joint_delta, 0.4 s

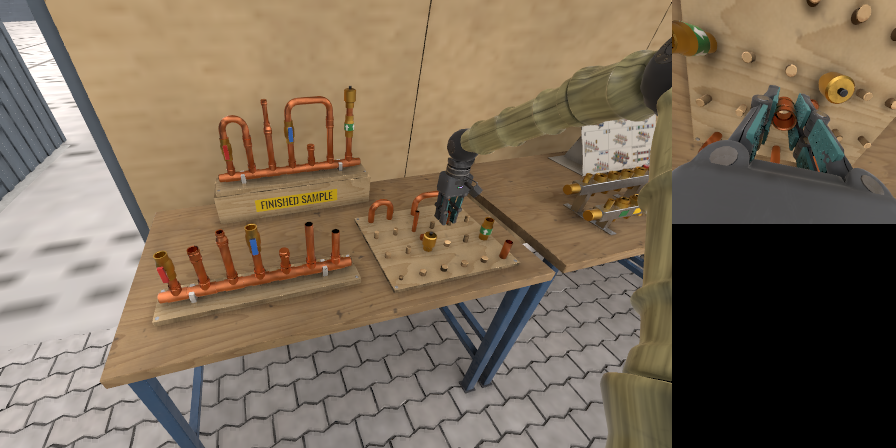R joints 131 38 10 80 -40 -54 0, 819 -546 91, 1 0 -100, -3 100 0, 23. Torso joints 600. Base. Head -14 37. Camera 135 -22 651, 78 -19 -60, -24 -97 0

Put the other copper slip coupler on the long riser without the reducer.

R546447506579511512576477 T499 B500500500 E500500
